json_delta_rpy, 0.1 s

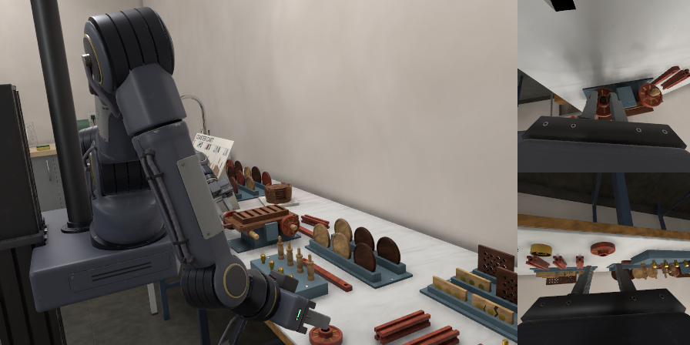R 282 -495 62, 77 24 -59, -30 95 0, 42. L 384 127 52, 17 -72 -68, 97 -1 26, 22. Base. Camera -44 -1048 440, 41 89 -20, 90 -43 -8

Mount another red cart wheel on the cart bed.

{"left": {"position": {"x": -0.2, "y": -5.9, "z": 0.1}, "grip": 0.00}}
